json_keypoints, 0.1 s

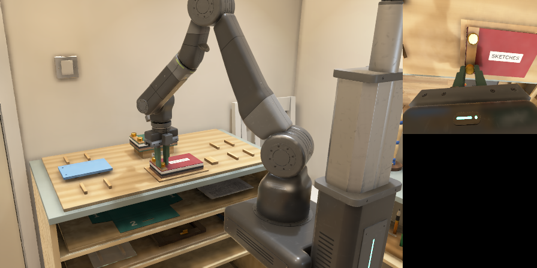R 484 175 69, 0 0 -100, 17 -99 0, 21. Base. Camera -579 655 550, 82 -49 -31, -51 -86 1
{"arm": {"points": [483.9, 175.1, 189.3, 480.4, 194.9, 69.3, 487.3, 154.8, 69.4]}, "base": [0.0, 0.0, 0.000]}

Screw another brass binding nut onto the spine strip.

{"arm": {"points": [484.3, 175.0, 187.7, 487.6, 184.5, 67.7, 480.5, 164.8, 67.8]}}
